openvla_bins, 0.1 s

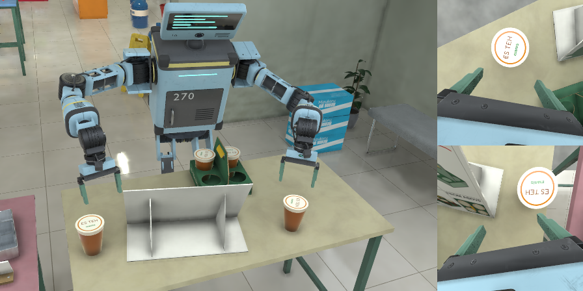R -398 170 1472, 10 95 31, -81 26 -53, 110. L 295 134 1616, -12 96 26, -96 -18 20, 110. Base. Camera 1073, 6 -86 -50

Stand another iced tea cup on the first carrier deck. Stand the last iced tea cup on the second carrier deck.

123 131 123 128 131 129 255 128 128 128 128 128 128 255 128 128 128
